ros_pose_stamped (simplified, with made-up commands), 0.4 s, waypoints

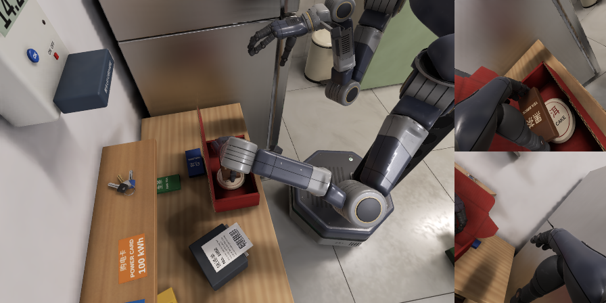R 441 -25 267, 49 13 -86, 84 22 50, 96, tips 15 -12 123, 21 106 124, 4 106 125, -13 107 122, -28 104 102. L 545 269 100, 14 1 -99, -26 96 -2, 96, tips 15 9 124, 21 -102 125, 4 -101 125, -12 -100 122, -28 -95 107. Base. Camera 464 694 768, 11 -57 -81, -99 -10 -7
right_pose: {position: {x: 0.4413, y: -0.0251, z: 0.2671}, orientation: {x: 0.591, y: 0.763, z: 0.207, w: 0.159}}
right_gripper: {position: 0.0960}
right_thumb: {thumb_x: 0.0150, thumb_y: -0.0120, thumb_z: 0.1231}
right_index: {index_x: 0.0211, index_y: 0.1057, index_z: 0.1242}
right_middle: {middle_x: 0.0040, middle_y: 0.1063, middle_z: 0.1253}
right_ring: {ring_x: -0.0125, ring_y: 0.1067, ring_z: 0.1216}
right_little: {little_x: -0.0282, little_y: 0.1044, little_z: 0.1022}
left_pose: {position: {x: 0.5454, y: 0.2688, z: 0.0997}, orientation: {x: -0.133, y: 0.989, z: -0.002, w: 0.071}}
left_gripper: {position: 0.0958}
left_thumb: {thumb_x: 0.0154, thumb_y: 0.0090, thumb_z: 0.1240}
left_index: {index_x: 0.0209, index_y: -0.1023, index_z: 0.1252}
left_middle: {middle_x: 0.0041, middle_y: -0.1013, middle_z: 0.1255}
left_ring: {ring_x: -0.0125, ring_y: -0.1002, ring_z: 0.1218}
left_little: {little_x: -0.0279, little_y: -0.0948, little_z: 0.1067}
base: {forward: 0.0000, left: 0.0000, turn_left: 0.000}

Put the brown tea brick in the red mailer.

right_pose: {position: {x: 0.4414, y: -0.0249, z: 0.2671}, orientation: {x: 0.591, y: 0.763, z: 0.207, w: 0.159}}
left_pose: {position: {x: 0.5453, y: 0.2674, z: 0.0509}, orientation: {x: -0.133, y: 0.988, z: 0.002, w: 0.073}}
left_gripper: {position: 0.0811}
left_thumb: {thumb_x: 0.0149, thumb_y: -0.0242, thumb_z: 0.1271}
left_index: {index_x: 0.0207, index_y: -0.0854, index_z: 0.1284}
left_middle: {middle_x: 0.0045, middle_y: -0.0873, middle_z: 0.1254}
left_ring: {ring_x: -0.0122, ring_y: -0.0970, ring_z: 0.1222}
left_little: {little_x: -0.0279, little_y: -0.0947, little_z: 0.1068}
